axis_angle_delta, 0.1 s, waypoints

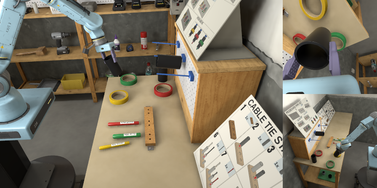R 508 223 173, 23 -21 -95, -80 51 -30, 56. Camera 705 -761 643, -2 82 -57, 100 -1 -5

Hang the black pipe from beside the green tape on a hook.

position: 0.6 0.0 3.6; rotation: 0.32 -0.77 -0.55 21.6; gripper: 4.7
